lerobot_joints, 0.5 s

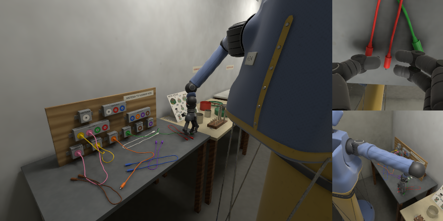R joints 78 114 -129 121 -41 -14 -130, 162 -659 34, 1 9 -100, -80 -60 -7, 22, tips 0 -23 159, 15 21 160, -15 22 160. Torso joints 878. Base. Camera 501 461 610, -13 -94 -31, -99 13 0
{"j1.pos": 77.6, "j2.pos": 113.7, "j3.pos": -129.5, "j4.pos": 121.2, "j5.pos": -41.2, "j6.pos": -14.2, "j7.pos": -130.2, "grip.pos": 15, "thumb_x.pos": 0.0, "thumb_y.pos": -23.2, "thumb_z.pos": 158.6, "index_x.pos": 15.2, "index_y.pos": 21.3, "index_z.pos": 160.0, "middle_x.pos": -15.2, "middle_y.pos": 21.9, "middle_z.pos": 160.2, "t1.pos": 877.5, "forward.pos": 0.0, "left.pos": 0.0, "turn_left.pos": 0.0}

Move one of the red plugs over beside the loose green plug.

{"j1.pos": 68.3, "j2.pos": 105.8, "j3.pos": -129.0, "j4.pos": 120.8, "j5.pos": -34.8, "j6.pos": -18.2, "j7.pos": -132.0, "grip.pos": 15, "thumb_x.pos": 0.0, "thumb_y.pos": -23.6, "thumb_z.pos": 158.4, "index_x.pos": 15.2, "index_y.pos": 22.0, "index_z.pos": 160.1, "middle_x.pos": -15.2, "middle_y.pos": 22.0, "middle_z.pos": 160.3, "t1.pos": 879.4, "forward.pos": 0.0, "left.pos": 0.0, "turn_left.pos": 0.0}
